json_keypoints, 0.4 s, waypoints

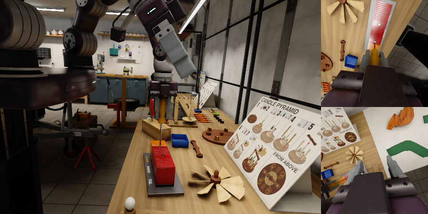R 439 -262 380, 56 -10 -82, -18 -98 0, 70. L 403 40 206, 1 -1 -100, -98 -18 -1, 27. Base. Camera 388 -634 386, 1 98 -22, 100 0 5
{"right": {"points": [372.1, -249.5, 478.8, 447.0, -217.8, 379.7, 430.6, -306.3, 379.9]}, "left": {"points": [401.7, 41.1, 326.0, 380.1, 35.7, 205.8, 426.1, 44.3, 206.3]}, "base": [0.0, 0.0, 0.000]}

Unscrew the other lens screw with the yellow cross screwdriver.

{"right": {"points": [372.0, -249.4, 478.7, 446.9, -217.8, 379.7, 430.5, -306.3, 379.9]}, "left": {"points": [402.3, 40.7, 326.2, 394.9, 44.8, 206.1, 411.5, 33.6, 206.3]}}
